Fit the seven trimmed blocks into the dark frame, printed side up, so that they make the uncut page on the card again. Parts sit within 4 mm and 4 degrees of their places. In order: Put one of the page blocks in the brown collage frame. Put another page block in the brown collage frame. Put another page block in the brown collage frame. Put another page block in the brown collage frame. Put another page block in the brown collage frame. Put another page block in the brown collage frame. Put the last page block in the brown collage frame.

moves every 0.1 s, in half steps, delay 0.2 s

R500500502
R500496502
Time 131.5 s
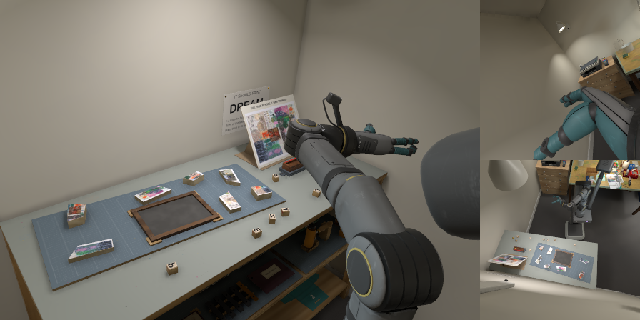C528 R586571424565507576575508434080t513490603i518589604m503590605e550576330

R500484502e500484500
R498468502e500466500
R498452500e500452500
R498440500e500450500
R500438502e500450500
R500444502e500450502
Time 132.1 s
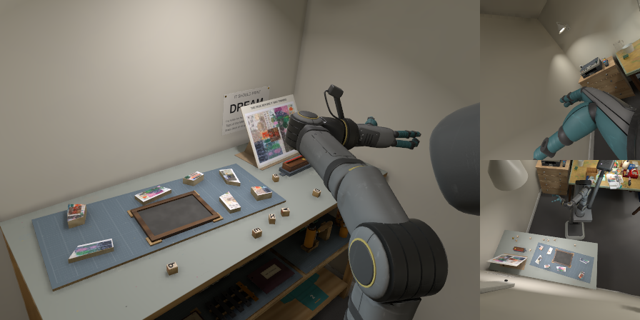C528 R585564424565507575575508434080t513490603i518589604m503590605e550568330

R500450502e500450500
R500450502e500450500
R498450502e500450500
R498452502e500450500
R498454502e500450500
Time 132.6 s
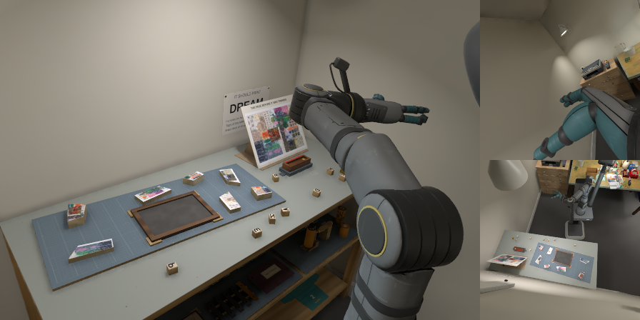C528 R586553424565507575575508434080t513490603i518589604m503590605e550559330

R500460502e500450498
R500472502e500460498
hold
hold
hold
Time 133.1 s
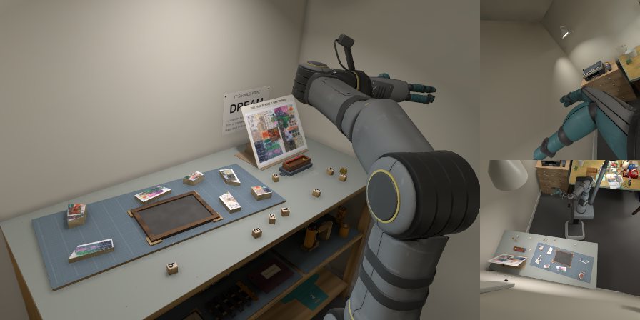C528 R586543424565507576575508434080t513490603i518589604m503590605e550547330

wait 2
R498500504
R492500516496494496500
R478502542488482488500
R456504576476468478500
R429512608466452468500
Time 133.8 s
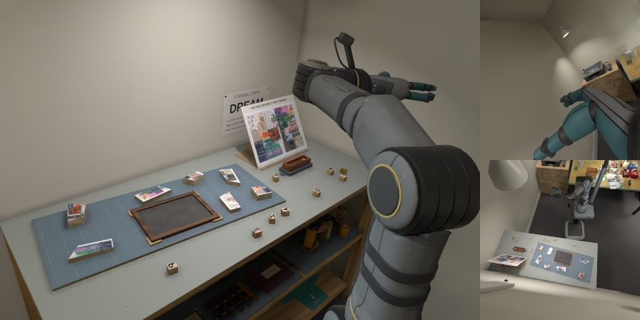C528 R585543425564507577576506436080t513490603i518589604m503590605e550547331

R397526635456438456500
R361546655446424444500
R321572663436412430500
R283606657428400418500
R251644633426390406500e486520574
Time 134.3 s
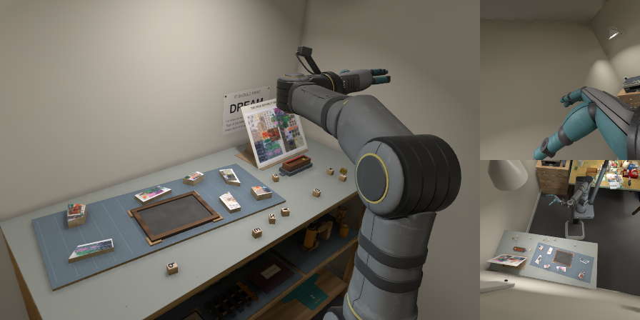C528 R563549453530520593591464479080t513490603i518589604m503590605e548548342

R228682593429380396500e488526578
R220718541433370388500e488532580
R226744483439362384500e484538580
R260752435449356386500e486544582
R326732417465358392500e496554584
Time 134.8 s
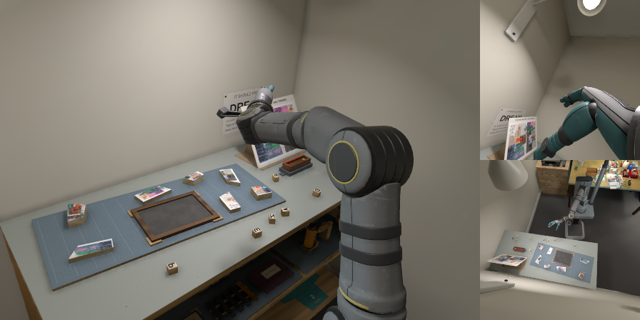C528 R503588476487568572516429569080t513490603i518589604m503590605e544555360

R404694430482364404500e514562586
R464654452498374420500e532568584
R498620466508382438500
R518598472512392454500
R530578476514402468500
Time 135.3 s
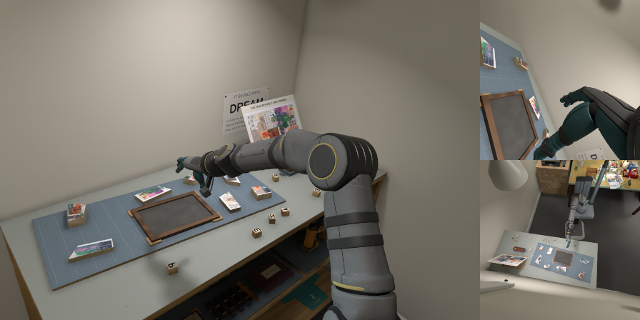C528 R474635461492589544409476533080t513490603i518589604m503590605e547568378

R534562480514416478500
R534548484512430486500
R530536486510444492500
R524524490508460496500
R514514494506476498500
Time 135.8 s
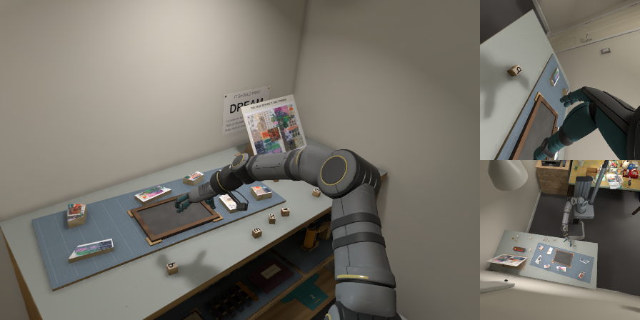C528 R480651456481587546406498465080t513490603i518589604m503590605e555581387

R506506498
hold
hold
hold
Rm500499500
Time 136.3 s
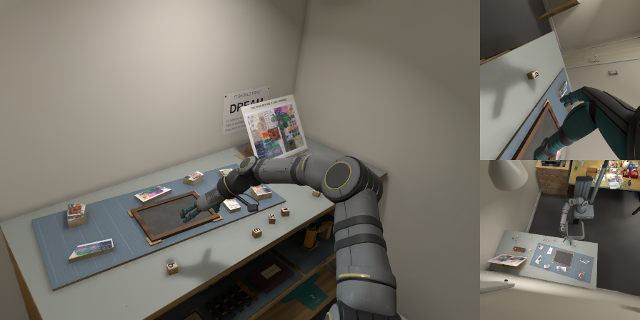C528 R483654454475586545412500452080t513490603i518589604m503590605e557583388

Ri498500500m500487500
Ri497500500m500460488
Ri496500500m501453471
Ri497500500m502463460
Ri498500500m502483468
hold
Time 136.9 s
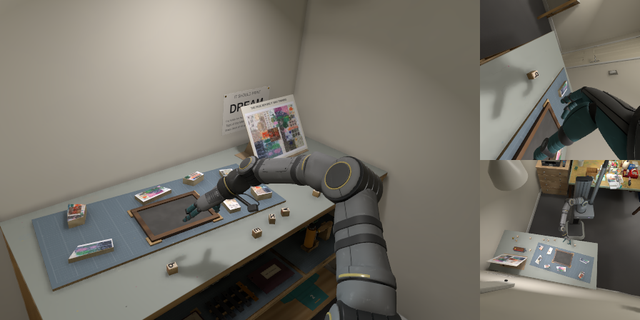C528 R483654454475586545412500452065t513490603i514589604m504546587e557583388

hold
hold
Rm500500499 B502498499
B507493497
B514485495
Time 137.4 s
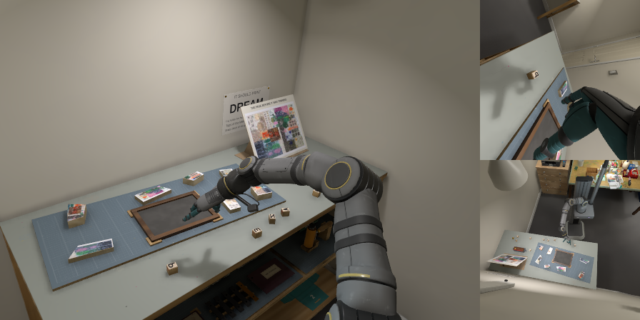C528 R483654455475586545412500452060t513489603i513589604m505537563e557583389

B522476492
B529468489
B534461486
B539456485
B542453484
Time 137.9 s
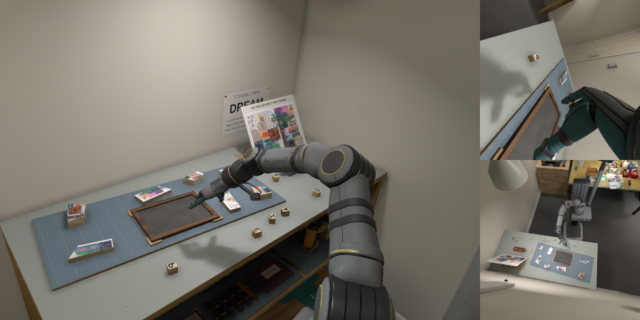C528 R486654475477586546411500455061t513489603i513589604m505537562e558583407

B545450483
B546449482
B546449482
B543451483
B540454484
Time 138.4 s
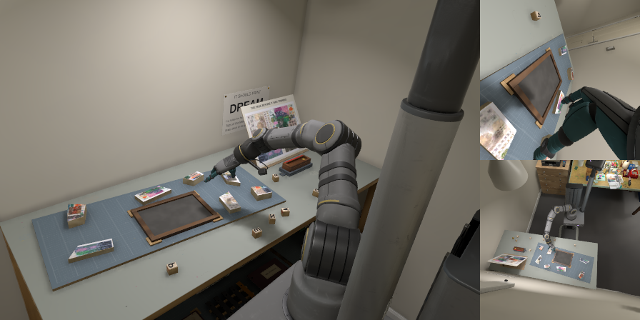C528 R495654515480586547408500461061t513489603i513589604m505537562e563583442

B536460485
B531466488
B525473491
B518480493
B510489496
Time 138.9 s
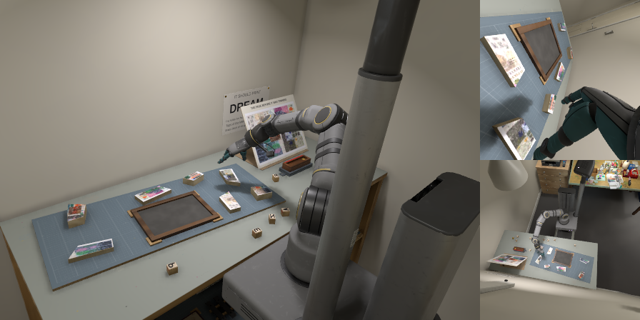C528 R503654544482586548406500465061t513489603i513589604m505537562e567583465

hold
hold
hold
hold
hold
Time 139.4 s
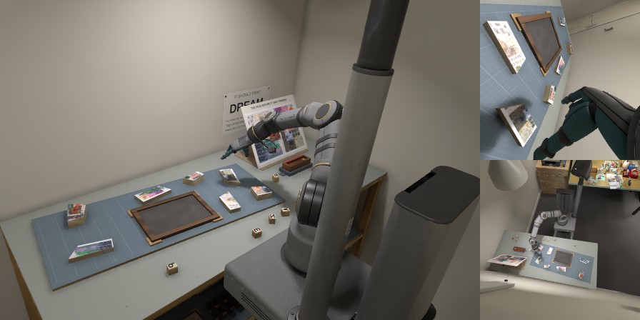C528 R505654549483586549406500466061t513489603i513589604m505537562e569583473

R492508510
R486518518500498500500t500503501i500497501
R484544518t500508501i500492501
R490562512t500506502i500493502
R494564506t500519503i500482503m500500498
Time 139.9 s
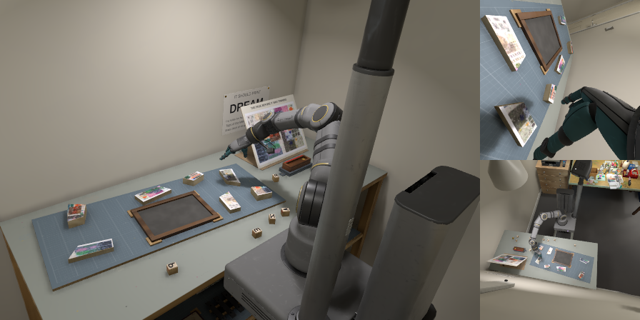C528 R504657552482586548406500465056t513492604i513586605m505537562e567587475

R498548502t500504500i500496500m500499500
R500526500t500501499m500500501
Rt500496498m500500501
R500502500t500503500i500497500
Rt501520500i501480500m500500497
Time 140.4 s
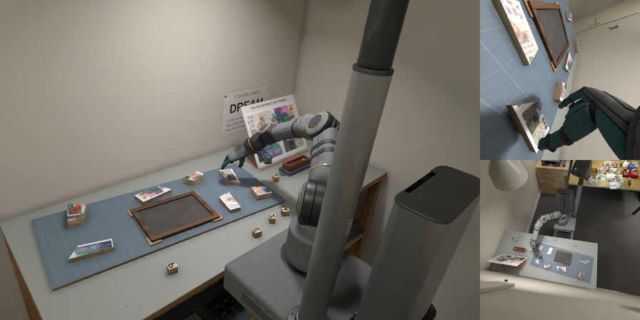C528 R503667552482586548406500465044t513500605i513577606m505536563e566593477

Rt500499500i500501500m499500500
Rm500500501
Rt499489499m500500501
hold
hold
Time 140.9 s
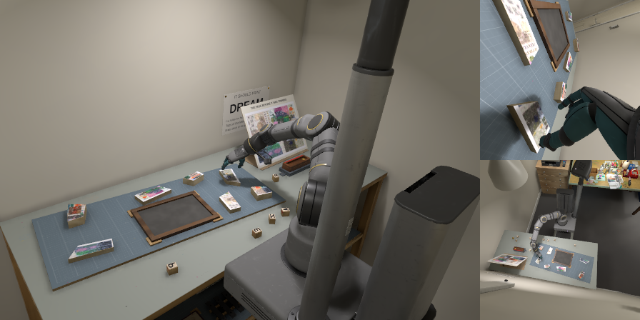C528 R503667552482586548406500465040t513503605i513575606m505537562e566593478

R498518508
R496536514
R496552520
R496550520t500502500i499499500
R496542514t500508500i499493500
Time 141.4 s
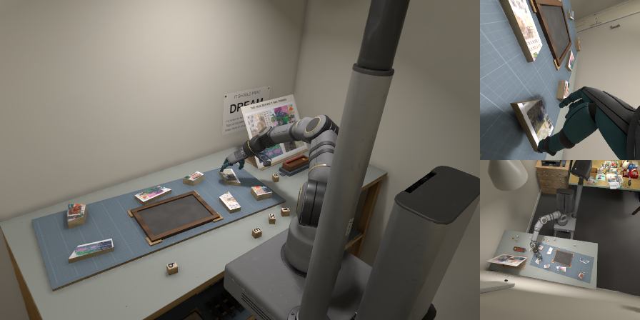C528 R502673555482586548406500465045t512500605i513578606m505537562e564598479

R496532508t500503500i499500500
R498520502t501510500i501490500m500500499
Rt500501500i501500500m500500501
Rt500503500i500498500
Rt500502500i500497500m500500501
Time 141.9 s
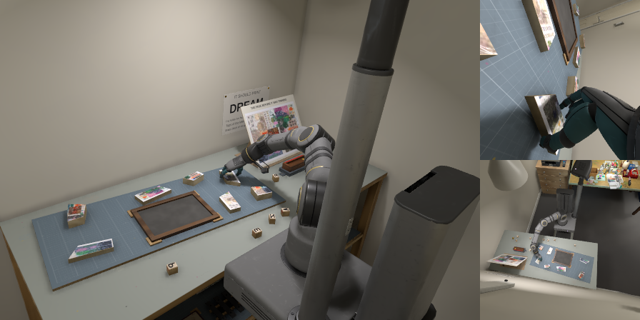C528 R502679556482586548406500465033t513508605i513571606m505537562e562604481

Ri500497500
Rt500503500
Rt500508499i500493499m500500499
Rt502524496i502478496m500500497
Rt503537489i504464489
Rt503534491i504467491m500500497
Rt502530492i502471492m500500497
R500496500t502522496i500477496
R498476498500502500500t501515498i499484498m500500497
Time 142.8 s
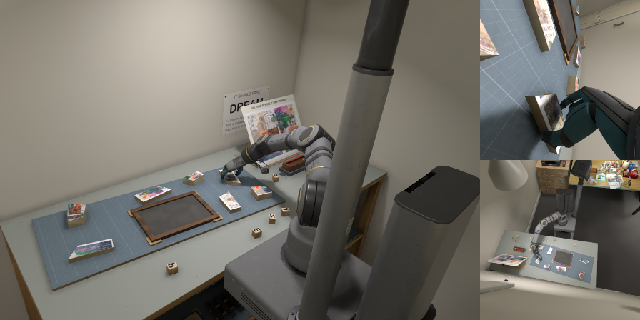C528 R502679556482586549406500465028t513512604i515569606m505537559e562604481

R496452492500508500500t501511499i501488499
R484438472500530500500t500508499i500491499m500500497
R472440446500554500500t500507499i500493499
R458458418500576500500t500506500i500494500m500501498
R451476396498588500500t501508499i501491499
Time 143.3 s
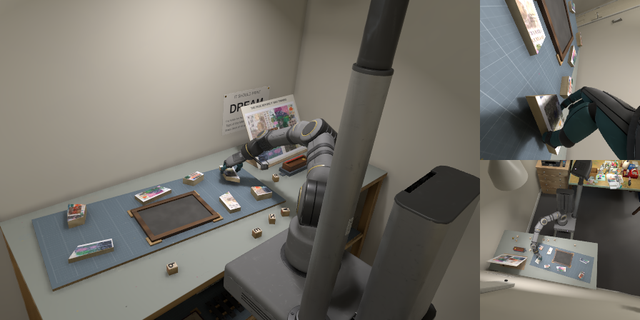C528 R500671554488586550403500476030t513510605i513569605m505537555e565591477

R445492378498594500500t501511499i501488499e398392435
R443498370500594500500t501515498i501485498
R445500364500588498500m500500499
R445500360500578498500
R443500358500564496500t500514499i501487499e412486456
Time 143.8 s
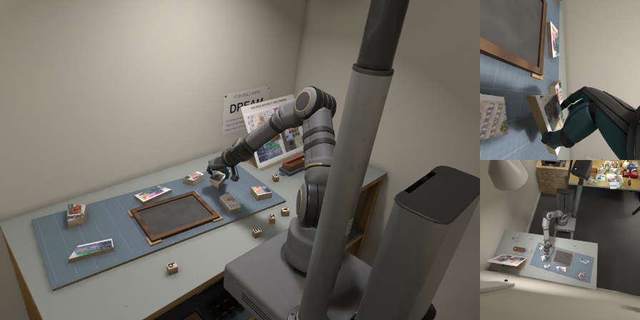C528 R491667532518586547407499537030t513510604i512569605m505538554e550571466

R443504358498550496500t500512499i502489499e428502470
R445512366498534498500t500511499e438512480
R451522382498520498500i501490499e442520488
R464534416i501489499
R478540452t500512499i501488499
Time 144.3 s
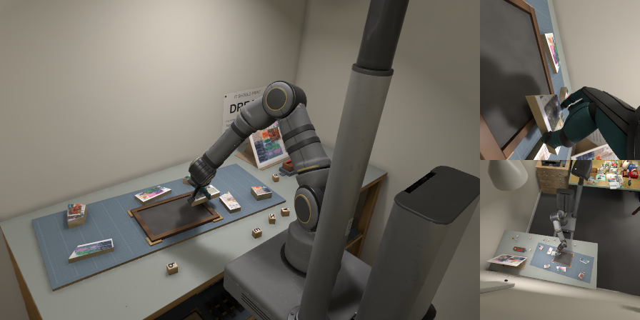C528 R478668497540586533437500577030t513510605i513569605m505538553e528568456

R492532480
R498516494500500500500
hold
Rt501513499i501487499
Rt501513498
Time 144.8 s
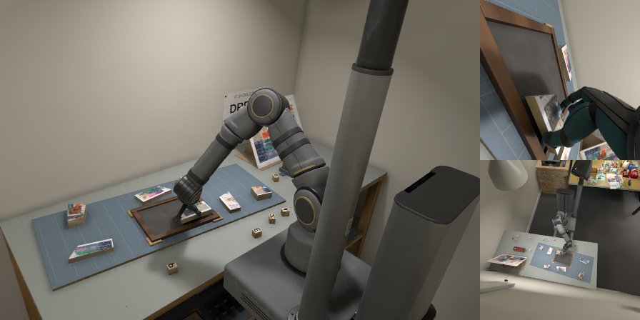C528 R474674488541586532438500579030t513510605i513569605m505538553e523572456

hold
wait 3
R500498502
hold
hold
hold
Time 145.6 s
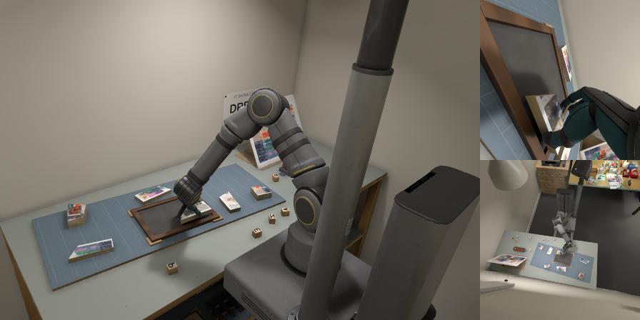C528 R474674488541585532438500579030t513511604i513569605m505538553e523572456

R502504504500502500500
R502508506
R502512506
R502512502
R504510500
R508506500500500502500
R510504500
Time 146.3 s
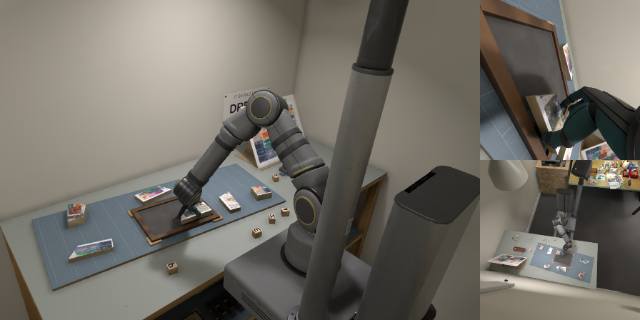C528 R474676489541585531439500579030t513511604i513569605m505538553e522573457

R510502500
R508502500
R504502500
R502502500
hold
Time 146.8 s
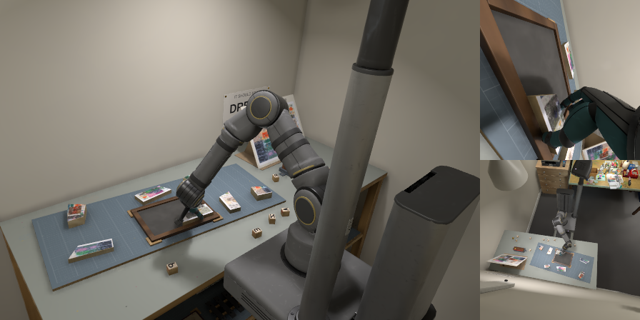C528 R476677488541586532439500579030t513511604i513569605m505538553e522573457

Rt501514498i500485498
hold
hold
Rt501507500i501493500
R502498500t500501500i501500500
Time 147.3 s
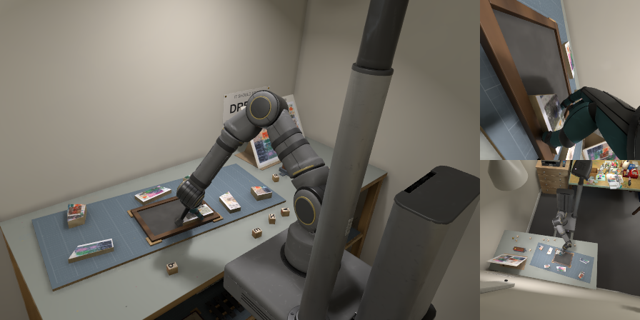C528 R476678488541586532439500579030t513511604i512569605m505538553e522573457

R504498498t500499500i501501500
R504494498t500498500i500502500
R502476498t500497500i500501500
R496456496504498504500t500499500i500499500
R482442484514488516500t500496500i500503500
R468440470526476532500t500496500i500502500m500499503
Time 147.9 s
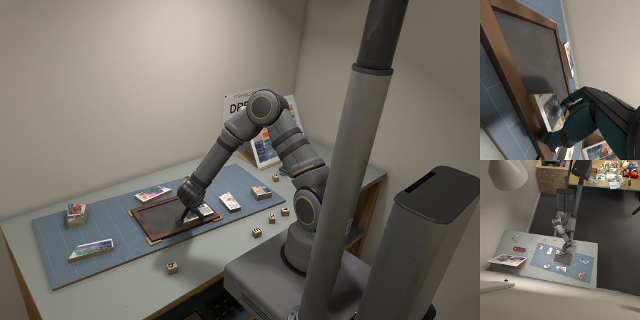C528 R476675488540586532439500579034t513508604i513573605m505538553e524570456

R452452458528468552500m500499506e510478480
R442470452520466566500m500499506
R432486448502466578500m500500505
R422496444482466582500m500500504
R410500440458470576500
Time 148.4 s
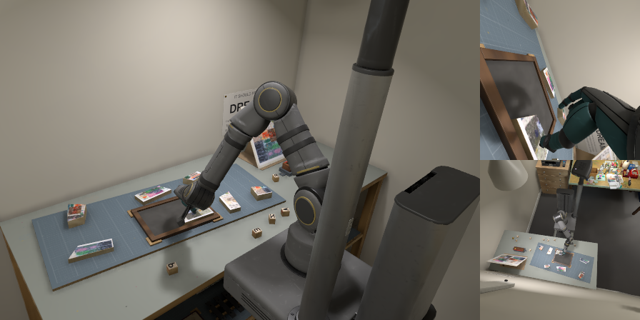C528 R466665481502586550431465564038t513505604i513574605m505536559e525566452

R400500437440474564500i499500500e514540550
R390500435428482544500e510540544
R382500435424490526500
R378498433428502510500
R376498431434510498500
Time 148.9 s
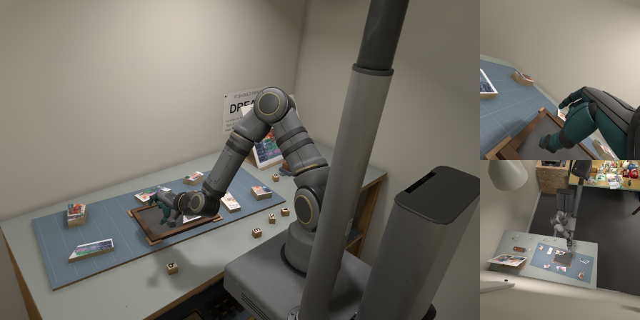C528 R445665467454587517440455566038t513504604i513575605m505536562e527573460

R380500429444520490500e426528464
R388502431456526488500e420534454
R416510444470524490500
R446518462482518494500
R476516484492510496500
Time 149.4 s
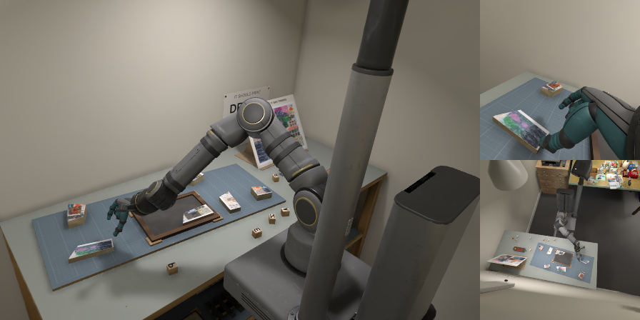C528 R417665450453586480448492585038t513504604i512574605m505536562e514580456

hold
R500502502500502500500
R502498502
hold
hold
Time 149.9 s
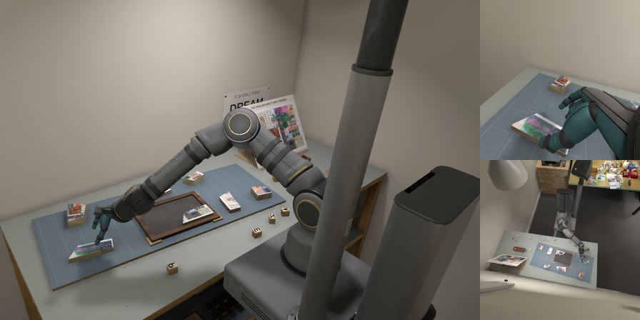C528 R410668445454586477456500590038t513504604i512574605m505536562e508585452

hold
R496518498
R490536494
R486550492
R486548490t499503500i500498500
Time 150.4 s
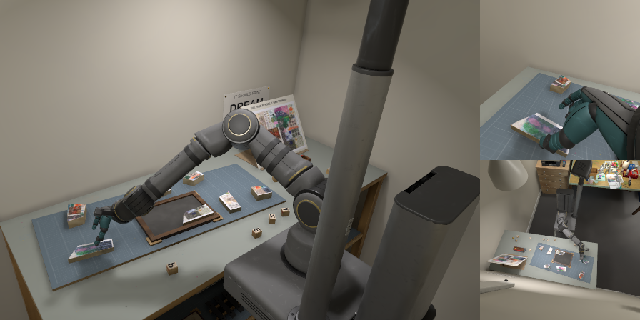C528 R409670444454586477456500590038t513504604i512574605m505536562e506587452

R490542494t499508500i500492500
R494530496t500503500i501497500
R500518500t501516499i501485499m500500499
Rt500502500i500498500m500500501
Rt500503500i500496500
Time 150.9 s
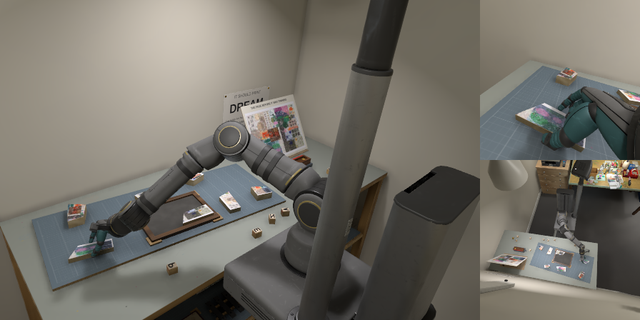C528 R407679443454586477456500590029t513511604i513568605m505536562e502594451

Rt500509499i501489498m500501500
Rt502524495i503474494m500500497
Rt503533489i504467488
Rt502529492i503473491m500500497
Rt502525494i502476493m500500497
Rt501520496i500480495
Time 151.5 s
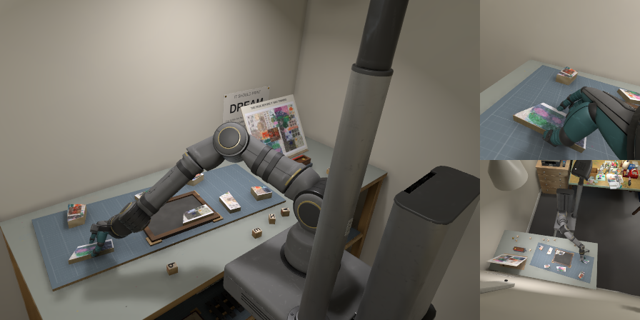C528 R407680443454586477456500590023t513514604i515563605m505537559e502594451

Rt501515497i500485497m500500497
Rt501511498i500489498
R500494502t501507499i501493499m500500497
R500476502500502500500t501505500i501495500
R504454502500508500500t501505500m500500499
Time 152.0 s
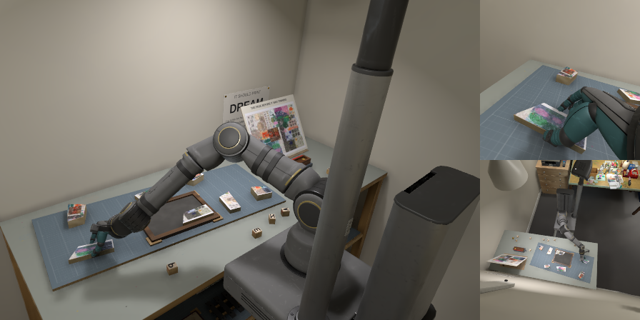C528 R407679443454586477456500590025t513513604i513564605m505537556e502594451

R512440504500528500500t501508499i501493499m500500501
R520440508500552500500t501510499i501491499m500501500
R528458510500574500500m500501499e484492468
R532478514500586500500e472514462
R532498514500588500500e462536458
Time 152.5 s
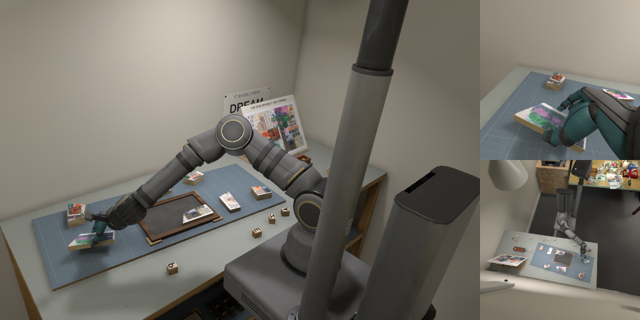C528 R410668445449586491482500598025t513513605i513564606m505537555e503587447

R530512514500586498500t500509499m500500499
R526532512502574498500t500508499
R522548510502558498500
R514552506502536500500
R508546504500518500500i500492499
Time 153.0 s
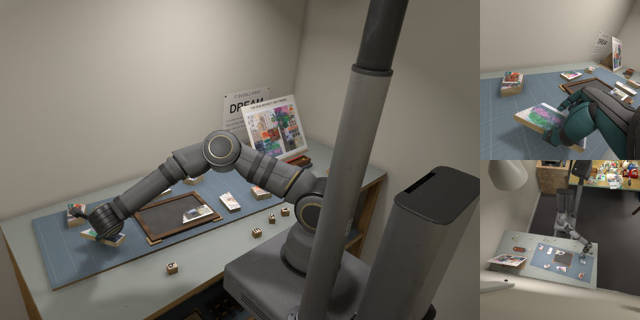C528 R415671448453586519538500592025t513513605i513565606m505538553e496595440

R504530502t500507499m500500501
R502516502
hold
Rt501506499i501493499
R502500500m500500501
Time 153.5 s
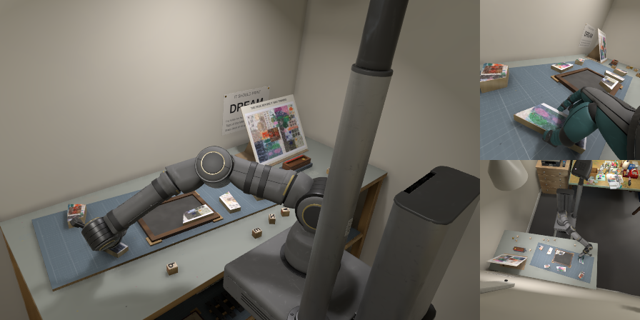C528 R417679449455586525549500587026t513513605i512564606m505538554e492604436

hold
Rt500509499
Rt500507499i500494499
Rt500502500i500498500
R500498502t500499500i500501500
Rt500498500i500501500
Rt500498500i500502500
Rt500497500i500502500
Rt500495500i500507500m500500501
Rm500499504
Rm500500505
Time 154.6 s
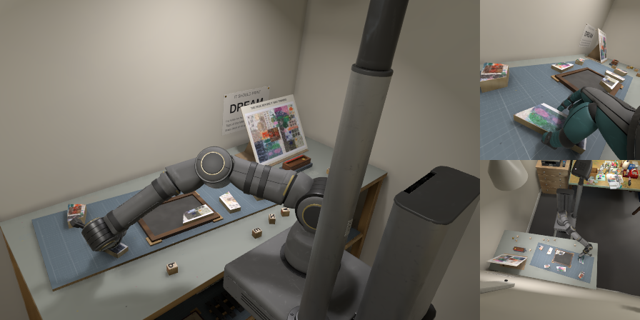C528 R417679449455586525549500587030t513509604i513567606m505538555e492604436

Rt500499500m500500505
Rm500500504
hold
R502494500
R502474500502498500500
R502452500506490500500t500499500i500502500
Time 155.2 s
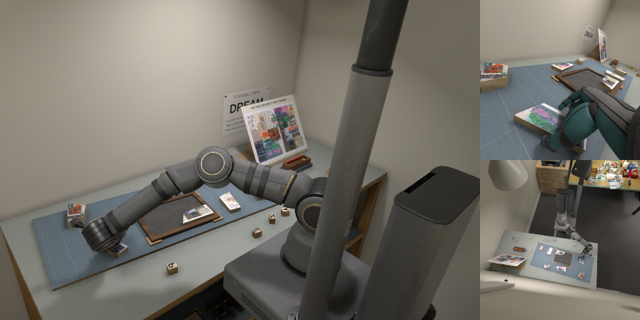C528 R417679449455586525549500587036t513506604i513573606m505537562e492604436

R502446500518472498500
R504454500532454494500
R506468500542440492500t500499500
R506478500546434488500
R506486500550430486500
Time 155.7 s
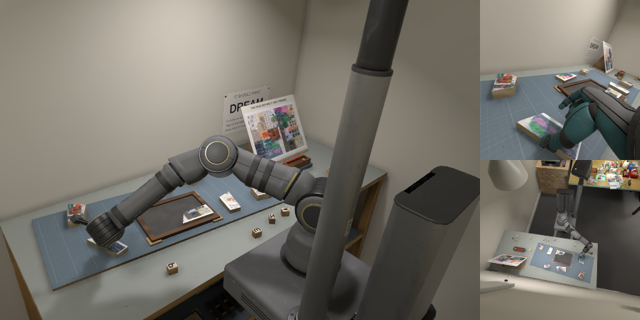C528 R417670448452583527530487594038t513505604i513574606m505537562e495594437

R506490498552430484500
R506494498554428482500e512472500
R506496498554426478500
R504498500556424474500
R504498498556424472500
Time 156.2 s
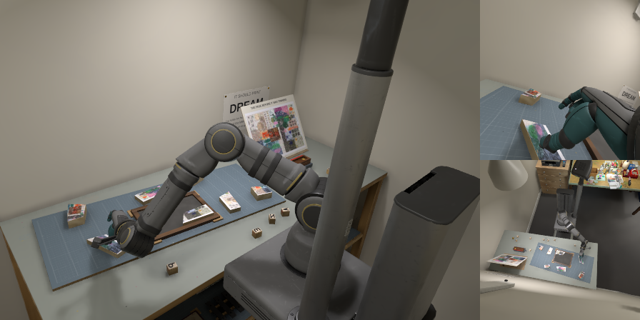C528 R418667448445578531474449582039t513504604i513574606m505537562e498585436

R504500498558422472500
R504500498556422470500
R504498500554422466500
R504498500552422464500
R504498500552422462500
